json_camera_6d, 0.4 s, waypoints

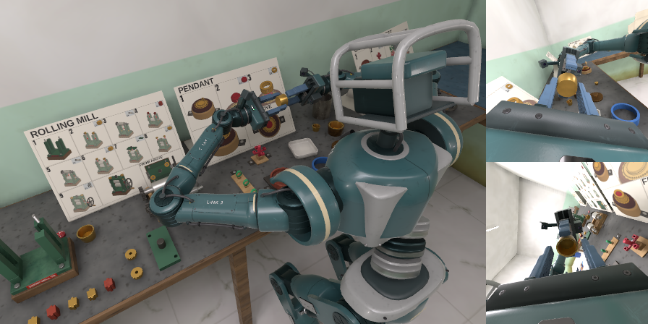R 143 -207 985, -87 37 -33, -20 36 91, 54. L 117 -196 977, 87 -37 33, 45 86 -24, 37. Base. Camera 748, -6 -74 -67
{"right": {"position": [0.143, -0.207, 0.985], "rotation": [-0.460, -0.856, 0.236, -0.196, 0.357, 0.913], "gripper": 0.054}, "left": {"position": [0.117, -0.196, 0.977], "rotation": [0.193, -0.363, -0.912, 0.455, 0.856, -0.245], "gripper": 0.037}, "base": [0.000, 0.000, 0.000]}

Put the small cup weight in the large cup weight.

{"right": {"position": [0.143, -0.207, 0.986], "rotation": [-0.460, -0.856, 0.236, -0.196, 0.357, 0.913], "gripper": 0.030}, "left": {"position": [0.118, -0.196, 0.977], "rotation": [0.193, -0.363, -0.912, 0.455, 0.856, -0.245], "gripper": 0.027}, "base": [0.000, 0.000, 0.000]}
